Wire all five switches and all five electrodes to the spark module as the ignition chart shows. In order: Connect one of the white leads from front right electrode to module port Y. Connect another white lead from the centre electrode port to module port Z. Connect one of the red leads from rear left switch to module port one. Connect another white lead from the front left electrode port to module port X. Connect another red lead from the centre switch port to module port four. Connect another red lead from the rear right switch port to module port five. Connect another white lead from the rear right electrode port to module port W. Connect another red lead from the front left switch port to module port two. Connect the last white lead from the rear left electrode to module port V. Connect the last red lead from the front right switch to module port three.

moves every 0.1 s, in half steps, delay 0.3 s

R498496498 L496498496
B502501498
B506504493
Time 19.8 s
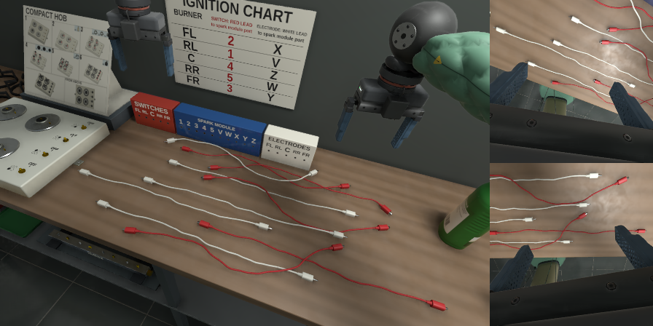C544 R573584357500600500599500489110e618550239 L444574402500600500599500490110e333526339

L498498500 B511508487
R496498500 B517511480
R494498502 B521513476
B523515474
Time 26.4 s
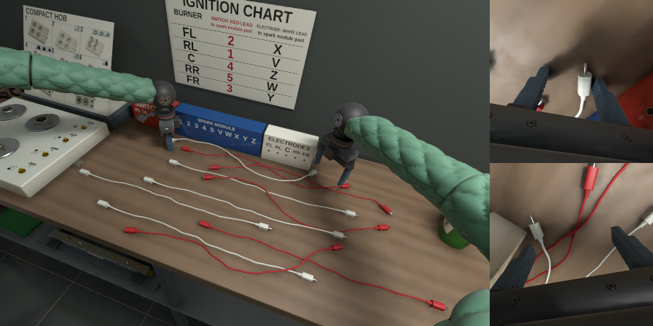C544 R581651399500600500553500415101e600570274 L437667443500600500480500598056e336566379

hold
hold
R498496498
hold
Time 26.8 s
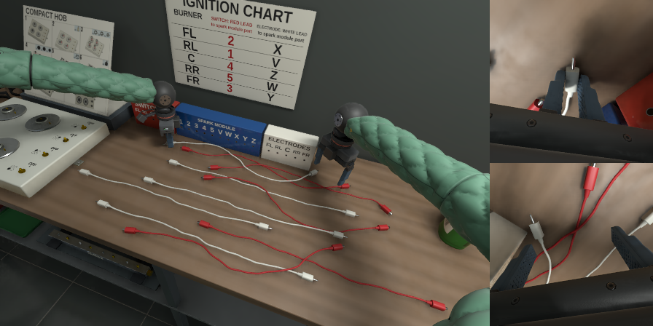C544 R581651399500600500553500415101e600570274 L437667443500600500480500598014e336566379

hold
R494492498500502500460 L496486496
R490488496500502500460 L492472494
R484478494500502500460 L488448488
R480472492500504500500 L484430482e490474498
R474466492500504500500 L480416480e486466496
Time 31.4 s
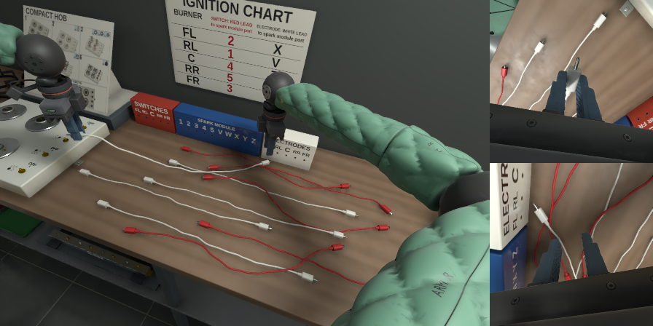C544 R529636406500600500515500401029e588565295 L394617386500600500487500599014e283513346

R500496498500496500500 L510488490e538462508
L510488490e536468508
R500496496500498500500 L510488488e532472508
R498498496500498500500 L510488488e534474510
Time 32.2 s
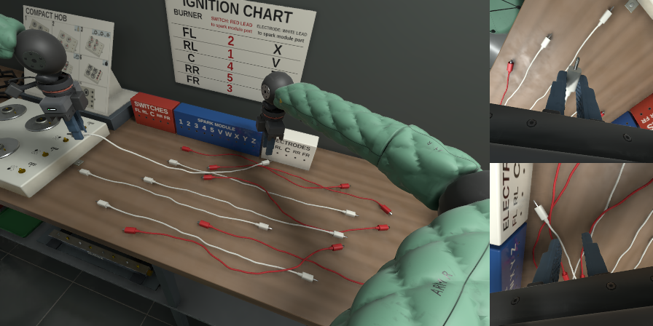C544 R528636407500600500519500402029e587565295 L398613383500600500487500599014e291499345

R494498498500482500500 L568432438e590420478
R488496500500482500500 L566432438e594418470
R486498500500482500500 L564436434e598418462
R488496500500482500500 L562438430500500500500e600420452
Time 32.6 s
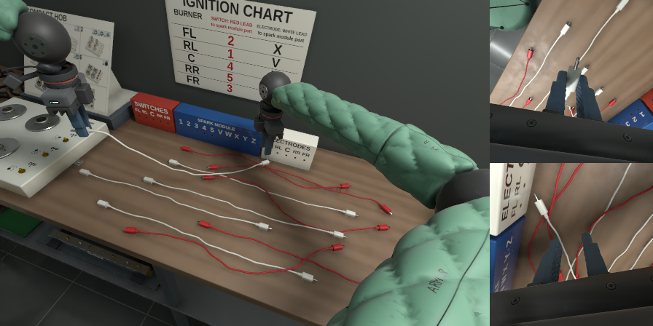C544 R526636407500600500531500405029e587565296 L413599371500600499488501599014e313471337

R488496498500482500500 L560440430502498500500e594428446
R488496498502482500500 L560440428e580442448
R486498498502480500500 L558440426e566454452
R486498500500480500500 L554440424e558460452
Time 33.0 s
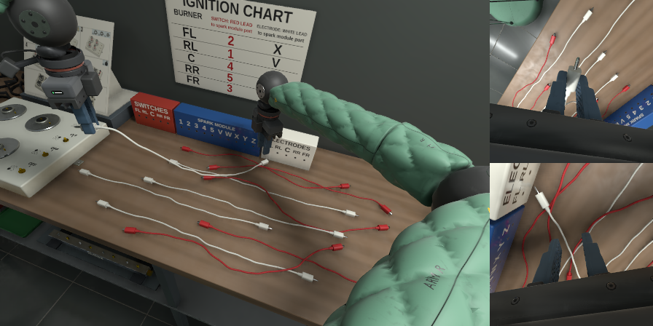C544 R524636407500600499543499410029e586565297 L425587358500600500488500599014e328456327

R486496502500480498500 L548444424e552466452
R484496502500480498500 L548446420e550466448
R486496500500480500500 L544450424e546472452
R490496498500484500500 L536458434e538480462
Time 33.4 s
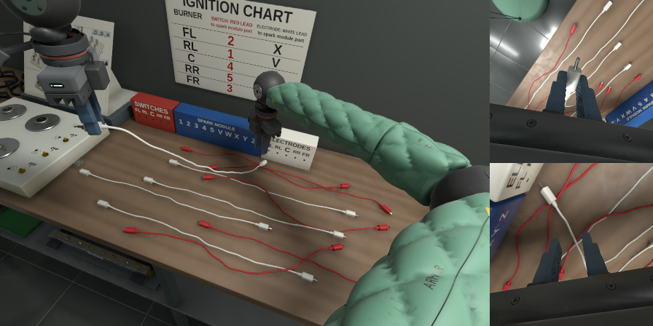C544 R522637407500600500556500417029e585565298 L439575342500600501487499599014e343442311

R490498498500488500500 L528466446e530488474
R492498500500492500500 L516476466e520496492
R494498500500494500500 L506486482e516500504
L500494492
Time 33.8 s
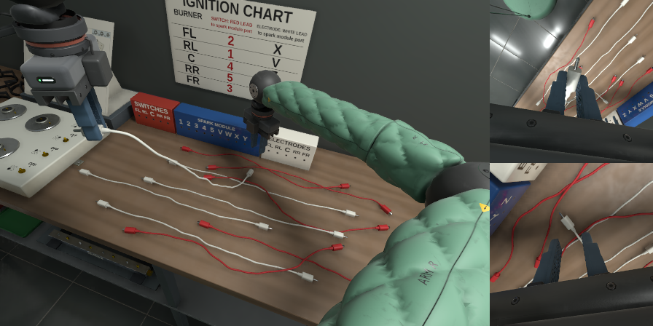C544 R520636407500600500567500426029e584565299 L449565326500600501487499599014e352433293

hold
hold
hold
hold
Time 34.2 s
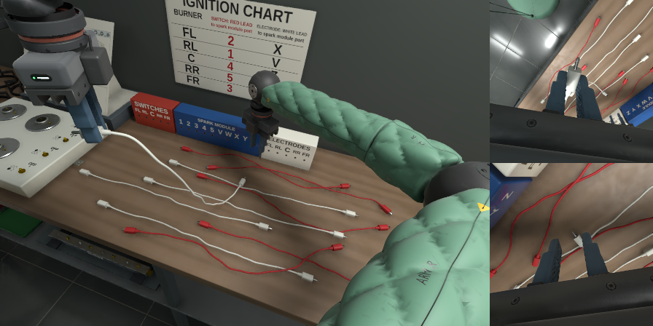C544 R519637408500600500569500428029e584565300 L450563323500600500487500599014e353432291

hold
R494496500 L494496500
L492498500
hold
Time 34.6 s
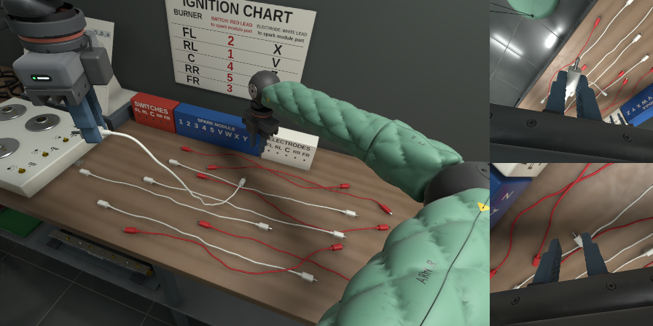C544 R519637407500600500569500428029e584565299 L450563323500600500487500599014e353432291

hold
hold
R492504488500494500500
R482514478500486500500
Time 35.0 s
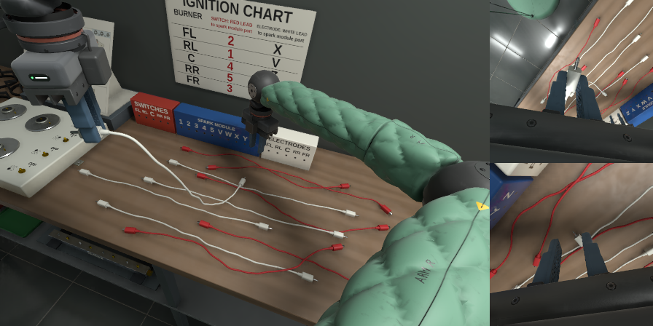C544 R519637408500600500569500428029e583565300 L450563324500600500487500599014e352432291

R472532466500472500500
R466544458500460500500
R464550456500458500500
R466542462500464500500
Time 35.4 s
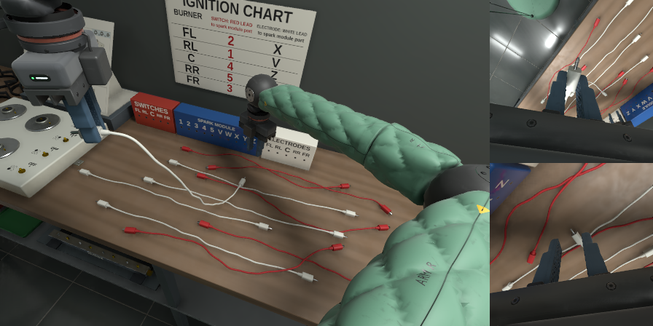C544 R516640404500600500577500436029e584566299 L450563323500600500487500599014e352432291

R476530472500474500500
R484518482500484500500
hold
R494500496
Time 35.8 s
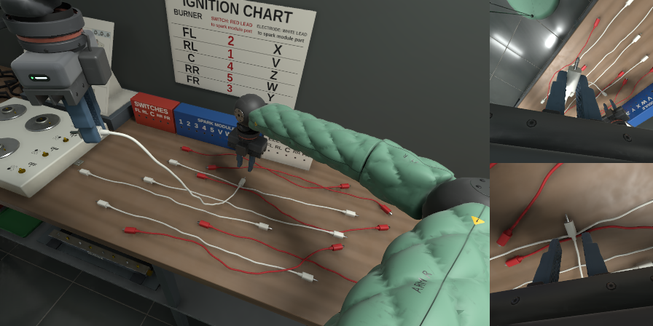C544 R510650396500600500591500459029e585571297 L450563323500600500487500599014e352432291

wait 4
R498496500
hold
hold
hold
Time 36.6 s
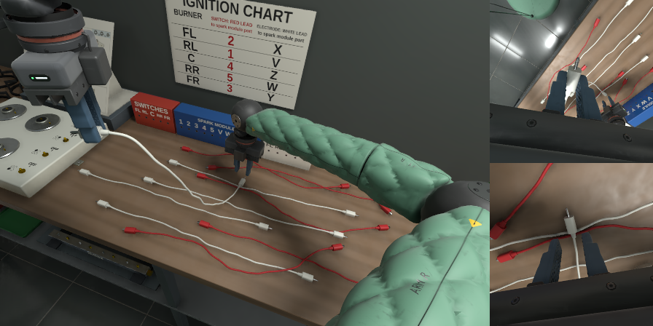C544 R509652395500600500592500461029e585571297 L450563323500600500487500599014e352432291

R498508500500498500500
R498520500
R498534500500498498500
R498544500500496498500
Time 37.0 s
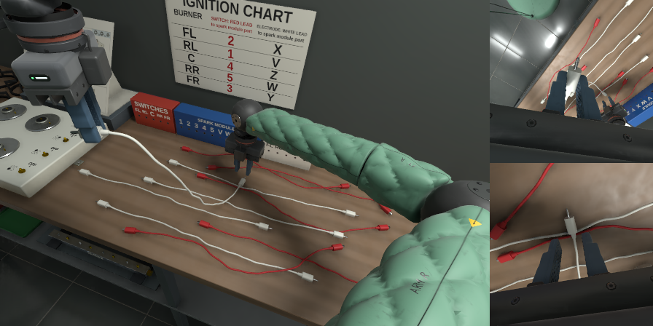C544 R509652395500600500592500462029e585572297 L450563323500600500487500599014e352432291

R498550500
R498544500
R498530498
R498516498e490508510
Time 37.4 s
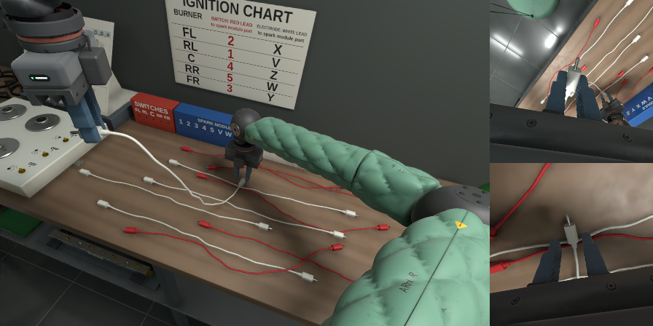C544 R509661396501600500593499464029e584575298 L450563323500600500487500599014e352432291

hold
R496498498
hold
R498498498500500500472
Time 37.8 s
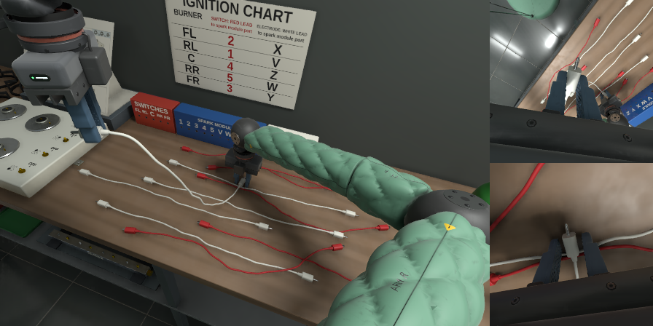C544 R509667396501600500593499464029e583578299 L450563323500600500487500599014e352432291

hold
hold
hold
hold
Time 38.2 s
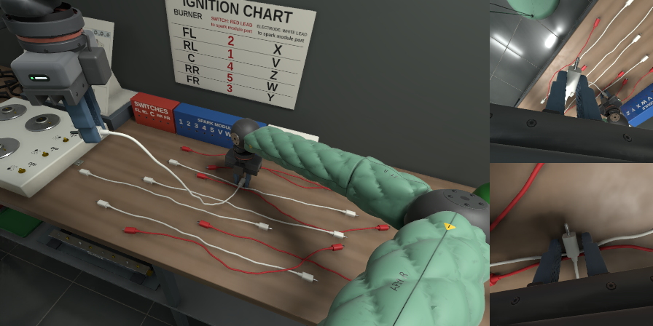C544 R509667396501600500593499464022e583578299 L450563323500600500487500599014e352432291

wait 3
R502480496 L500506510500506500500e506518546
R508458494 L502520526500516500500e504532580
R520428490 L508542552500530500500
R532406486 L514562576500542500500
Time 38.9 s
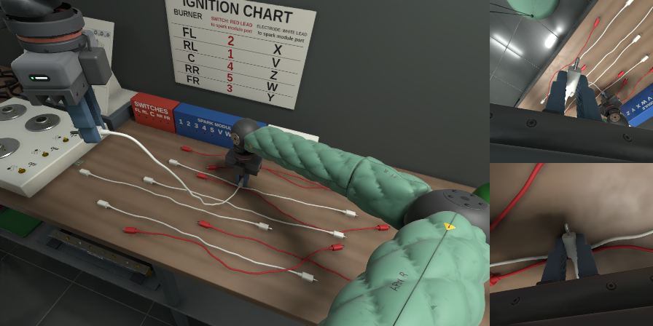C544 R510666395501600500593499464014e583578298 L450564324500600500489500599014e352433294

R548402480500498500500 L522576592500552500500
R560416474 L528582598500556500500e539582632
R570430472 L530586600502558498500e541592628
R574442470500498500500 L532584598502558498500e539598622
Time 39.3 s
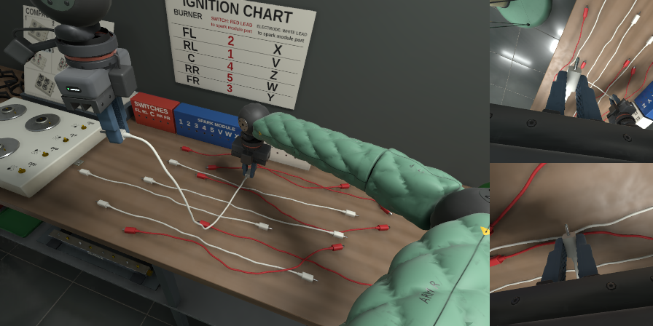C544 R517649393501600500593500464014e589569292 L454577340499600500519500598014e356444317

R576454470 L534582598502558500500e540604616
R580462470 L536584600502558500500e542612610
R578472476500498500500 L538586602502558498500e542616604
R572480486 L544584600502556498500e544620594
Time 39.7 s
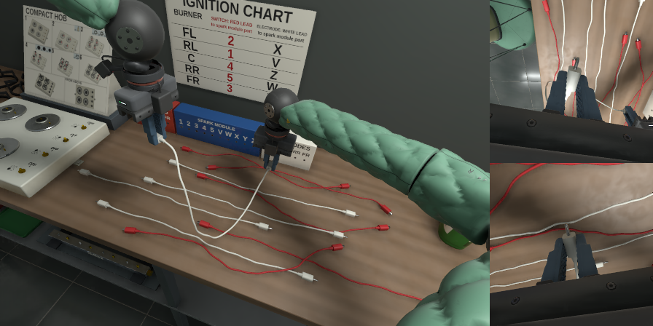C544 R534636387500600501594500465014e598563279 L462596362499600500559501581014e363463341

R562488498500498498500 L550582598502556498500e550622584
R556496506 L556580598502558500500e556628576
R546506520500498498500 L564574594502556498500e562628566
R534518532 L572574590502556498500e570630556
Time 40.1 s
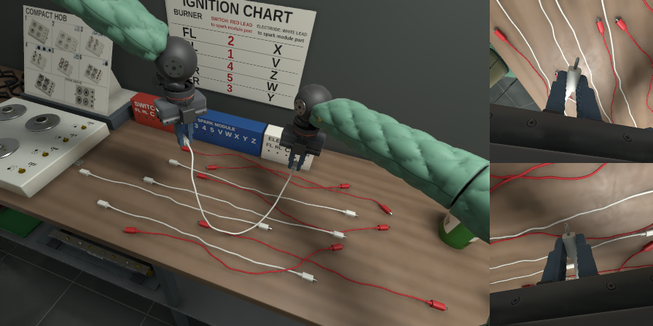C544 R550632384500600501594500467014e603562269 L472615385499600500588501548014e370486360

R520528546500498500500 L578568588502556498500e578630544
R514538558502498500500 L584568586502556498500e588636536
R508548564 L586568584504552498500e592640526
R506550562502498498500 L580566576504548498500
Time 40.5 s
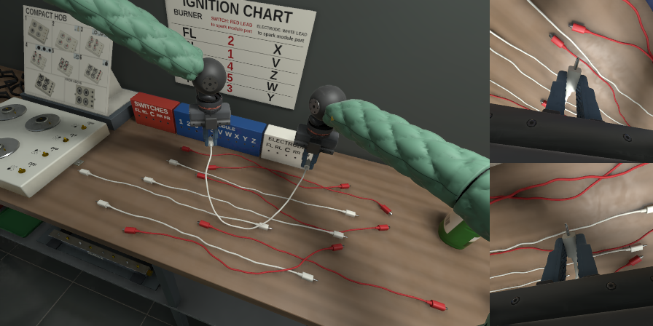C544 R559637391500600500595500468014e601563272 L487632405499600500600501508014e383510371

R504556552 L562568560502538498500e572648514
R502558538 L540564544502522498500e558632508
R500546522 L518550526502510498500
R500530508 L506528508
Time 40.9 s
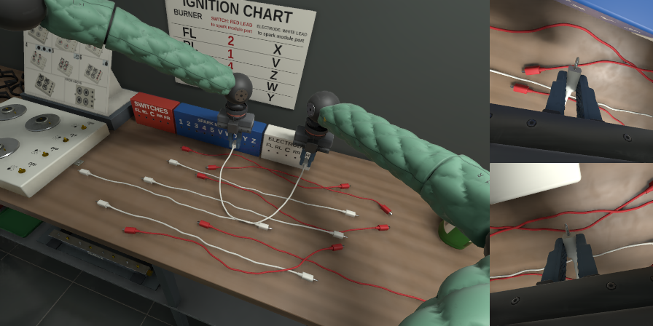C544 R561649405501600501595500469014e595569283 L504648422500600500596500473014e397536376

R498512500 L500510500
hold
hold
hold
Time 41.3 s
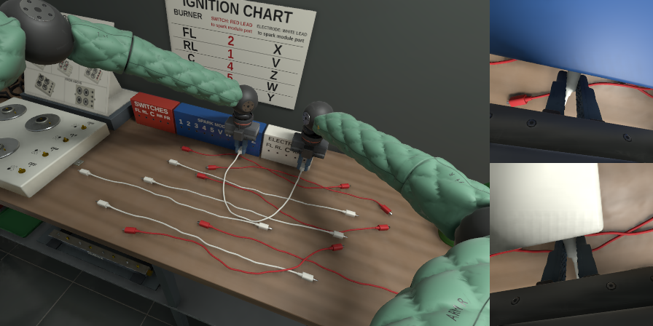C544 R562657408501600501595500469014e593572286 L507657426501600501595500469014e400545376

hold
hold
L498496500
hold
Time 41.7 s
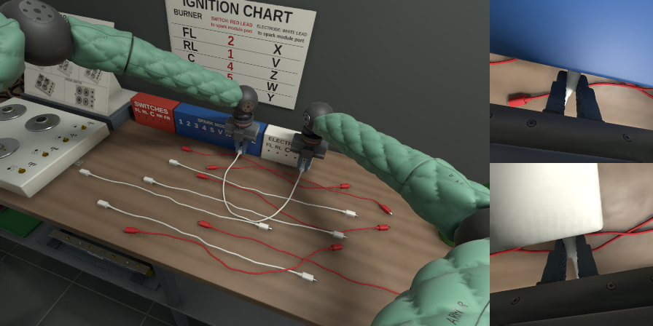C544 R562657408501600501595500469014e593572287 L507657426501600501595500469014e401546376

hold
hold
hold
R500498508502500500500 L498496504
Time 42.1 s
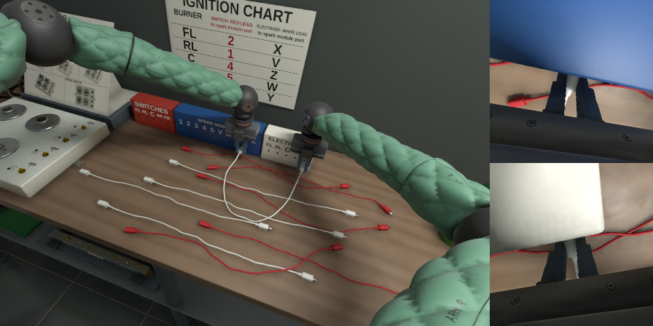C544 R562657408501600501595500469014e593572287 L507657426501600501595500469014e401546376

R504498516504500498500 L500496510
R504496516 L502498512
R502496514 L502498512
R504496516 L504496516
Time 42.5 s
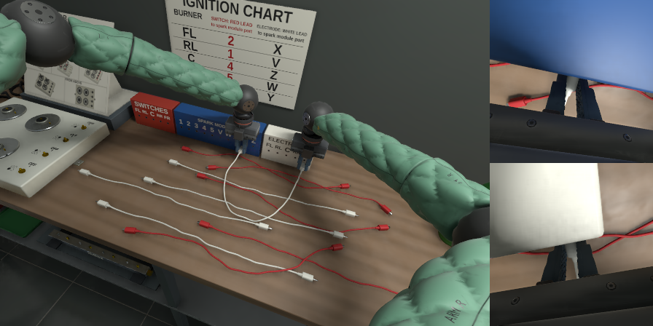C544 R562657410501600503595500469014e592573287 L507657427501600501595500469014e401547376

R506496520 L506494522
R506494524 L504494524
R506494524 L504494524e542536488
R504496518 L504494522
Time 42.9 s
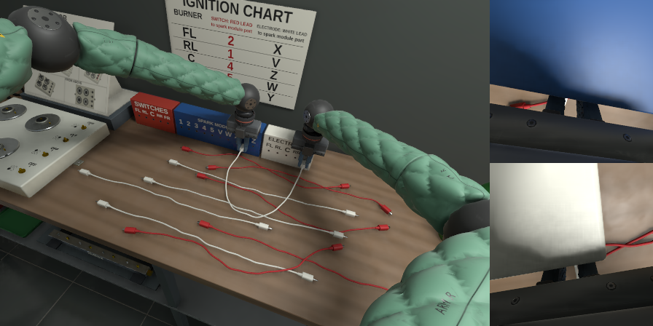C544 R564657413501600503595500469014e591573289 L508657431500600501595500469014e403549376

L504494516
R502496506 L500496508
R498496498 L496494498
R498496496 L496494496
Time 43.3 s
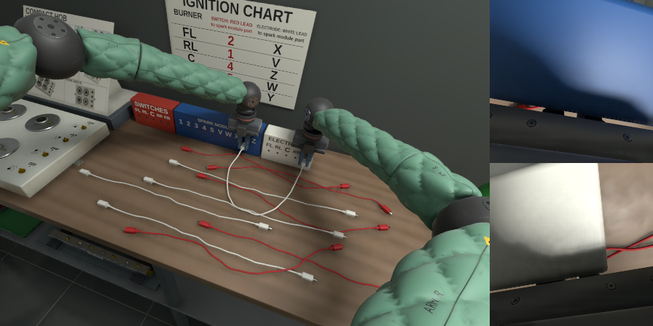C544 R564657415501600502595499469014e588574293 L509657432500600499595500469014e406552375

hold
hold
R498494500502500500510 L496494500502500500510
R498494502502500500505 L496494502502500500505
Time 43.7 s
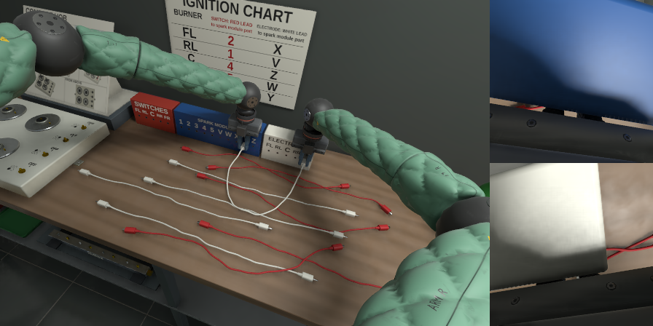C544 R564657415502600503595499469014e589573291 L509657432500600500595500469014e405550375

hold
R496494496500500500500
L496492494
R496490494e486504518 L496488494
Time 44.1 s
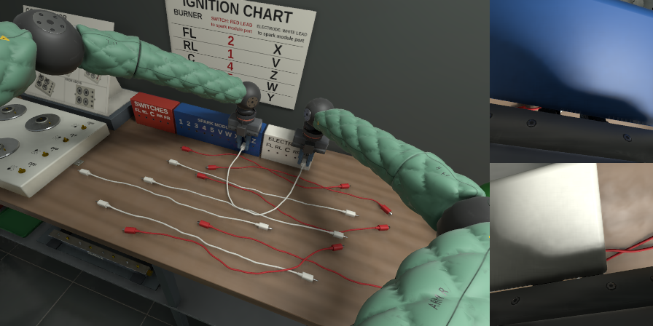C544 R564657416501600503595500469019e589573291 L509657433500600501595500469019e405550375

R496478494e488498516 L496480494
R498466494500502500500e490494514 L494468494
R504454484500510500500 L482456490500490500500
R512450472500522500509 L464452488500476500509
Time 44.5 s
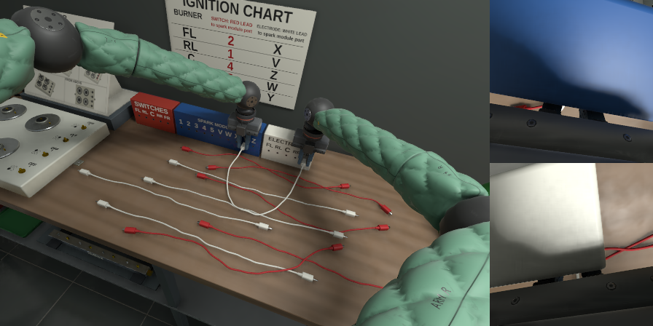C544 R564656415501600503595500469019e590573291 L509656432500600501595500469019e404549375

R524462454498540500500 L440464482500460500500e466476506
R538478440498556500500 L418480478500444500500e444486512
R544494434498562500500 L410494476498436500500e430506516
R546504432498566502500 L406504476498432500500e430508514
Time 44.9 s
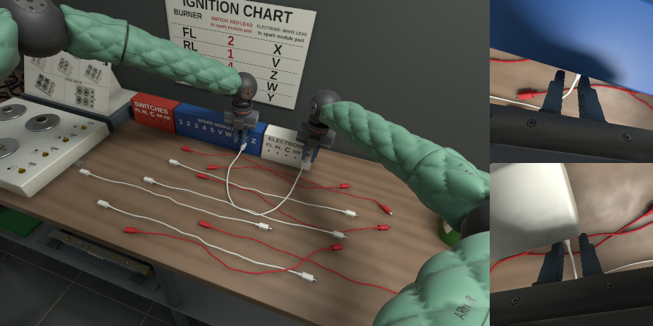C544 R566648411502600503590500457029e593568287 L503648430500600501598500481020e399542376

R544508434500566502500 L408508478498434500500e426516512
R548510430500566500500 L406510478498432500500e426516510
R546506430498566500500 L404510476498432500500e424520508
R544506432500566502500 L406506476500434500500e422524506
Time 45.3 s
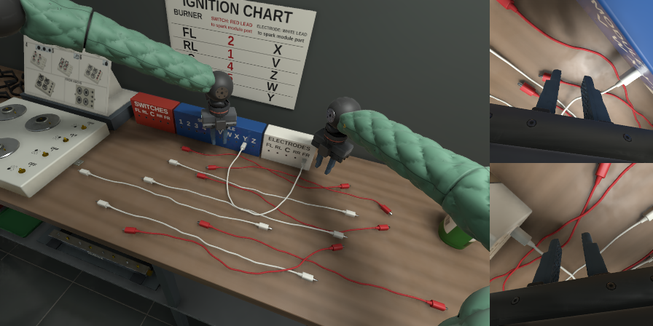C544 R578648395502600501555500417028e602567271 L482648425500600501594500535028e376535379

R544506434500564502500 L406506476500434500500e430514502
R544506434500564502500 L408508476500434500500e430518500
R540506442500556502500 L420506480498442500500e434530500
R530506454500544500500 L436506484498454500500e452528500
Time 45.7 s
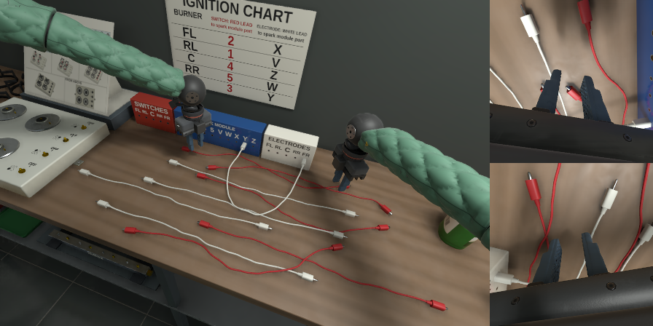C544 R587650382501600500515500401028e606567260 L464650420500600501569500572028e360535380

R520502468500532500500 L454504490500468500500
R512500480500520500500 L472502492500480500500
hold
L496498498
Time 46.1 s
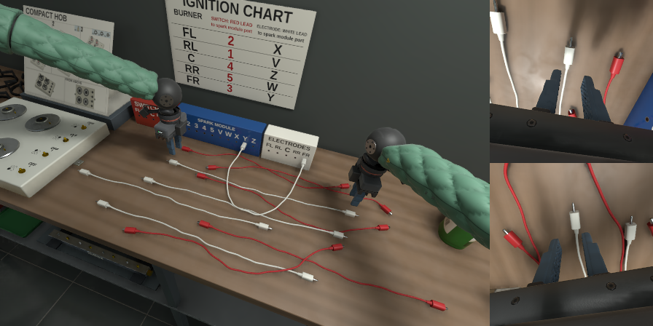C544 R595651370501600500476500403028e610567247 L448651416500600500536500593028e343536379

hold
R496496498500500500500 L496496498500500500500
hold
hold
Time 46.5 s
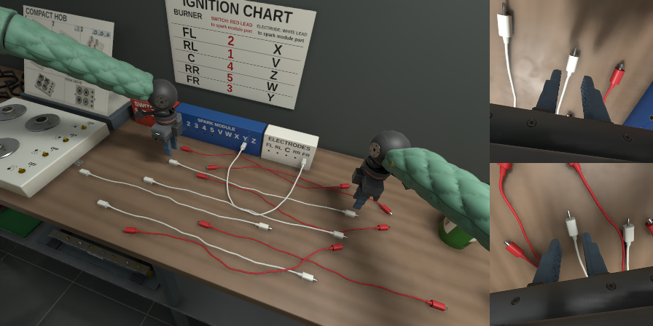C544 R597652369500600500470500404028e611567245 L446652416500600500530500595028e340536378

hold
R498494498
hold
hold
L496496498
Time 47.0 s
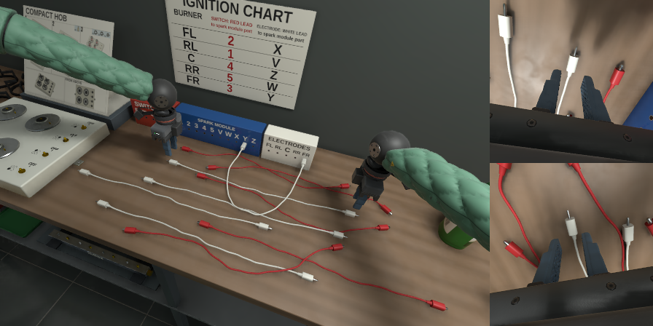C544 R597652369500600500470500405028e611567245 L446652416500600500530500595028e340535378

hold
R496502498 L496502498
R496512498 L498512498
R496526498 L498526498
R498540498 L498542500
R498548498 L496550500e528540510
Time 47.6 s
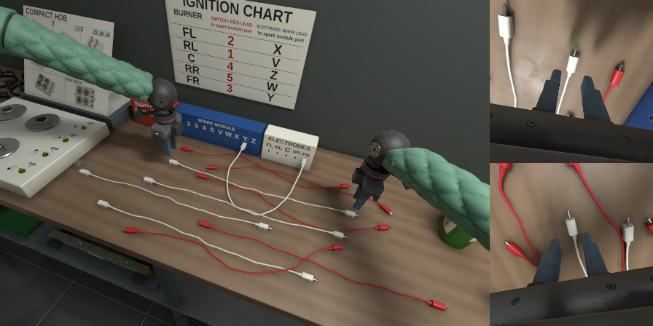C544 R597653369500600500470500405028e611568245 L446653416500600500530500595028e340536378

R498546498 L496546500e526534508
R496536496 L496536498
R496522496 L498524496
R496508498 L498510498
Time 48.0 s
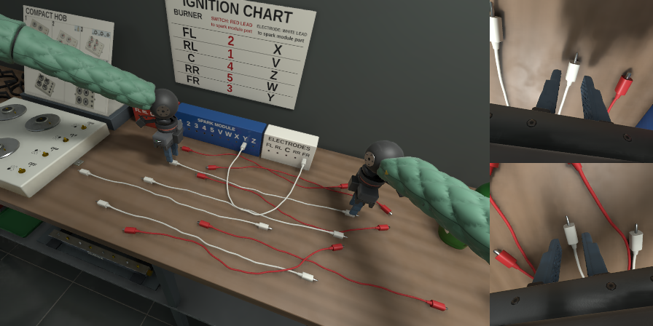C544 R597662369500600500470500405028e610572247 L446662416500600500530500595028e343541379

hold
hold
R498496500500502500472 L498496498500500500472
hold
